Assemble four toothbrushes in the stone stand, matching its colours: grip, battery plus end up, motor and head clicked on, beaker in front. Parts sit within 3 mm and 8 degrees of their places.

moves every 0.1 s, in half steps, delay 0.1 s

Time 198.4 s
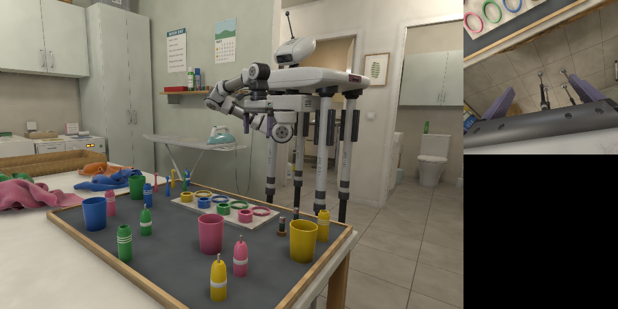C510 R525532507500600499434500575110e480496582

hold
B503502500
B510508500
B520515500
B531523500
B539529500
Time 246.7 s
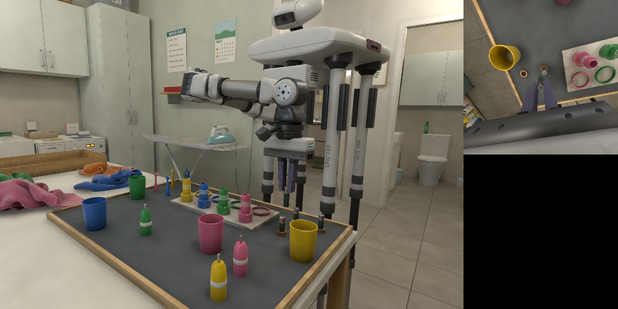C510 R530553408501600498423502564013e468489475

R422474558
R424482554
R431490551
R451504536
R474512520
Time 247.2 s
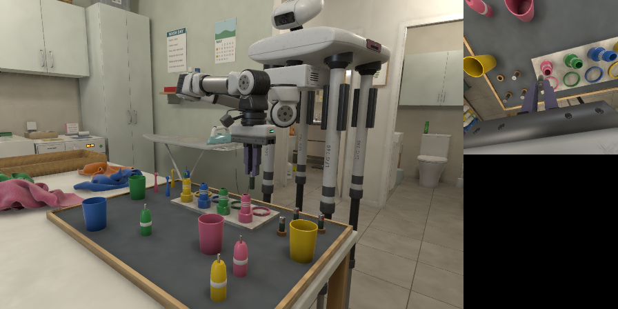C510 R512549422501600498423502564013e462488498

R490510507
hold
hold
hold
R499508498
R497518499
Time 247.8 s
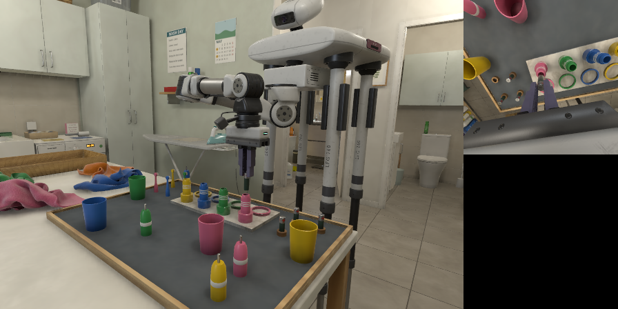C510 R511551423501600499423502564013e461489499

R497524499
R500528500
R500540500
R499548498
R499538498
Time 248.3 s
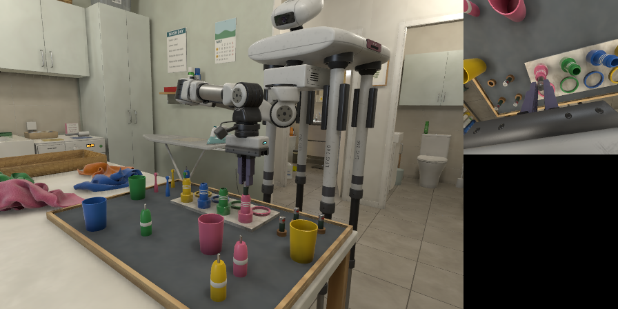C510 R510559422501600499423502564013e460494498

R500522500500500500513
R500510500
hold
R500502500
hold
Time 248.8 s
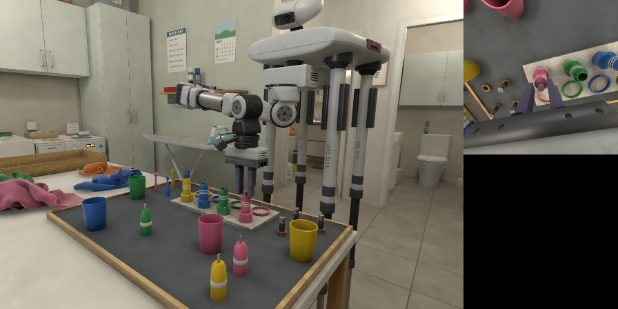C510 R510564422501600499423502564026e460495498

hold
hold
R500486500
R502470499
R507450496
R517442489500500500504
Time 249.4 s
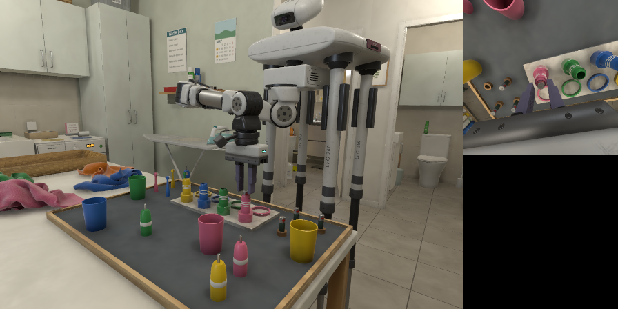C510 R511560422501600499423502564026e461492498

R538464474
R560496458
R573524449
R574540447
R563554457
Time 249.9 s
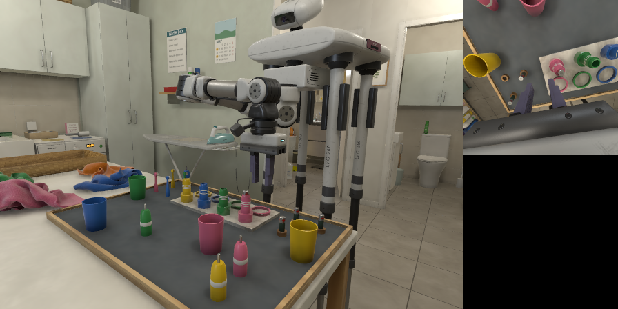C510 R524556413501600499423501564030e466491479

R548564467
R527554482
R510538493
R502518499
hold
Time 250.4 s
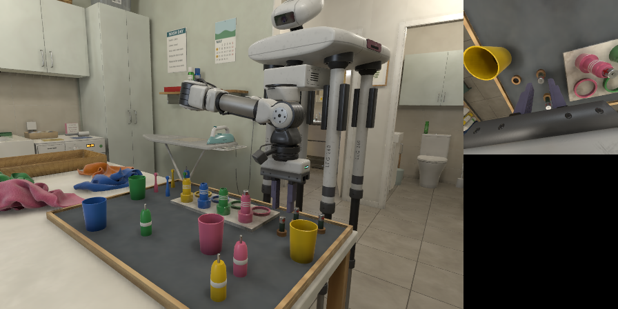C510 R533569406501600499423502564030e469497470

hold
hold
R500492500
R500484500
hold
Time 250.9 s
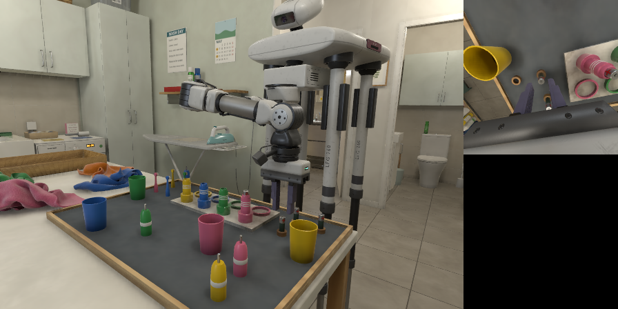C510 R533568407501600499423502564030e469496470

hold
R500508500
R500514500
R500512500
hold
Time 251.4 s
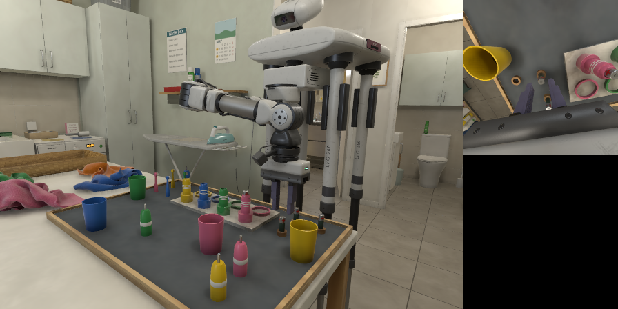C510 R533569407501600499423502564030e469497470

hold
hold
R500510500
R499520503
R500524500
R500522500501500502480
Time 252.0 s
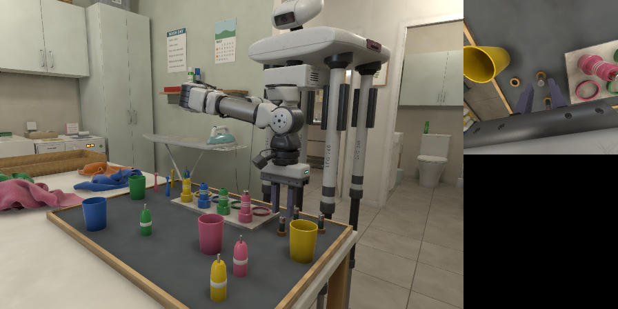C510 R533572407501600499423502564030e469499470

R500516500
R500508500
hold
hold
hold
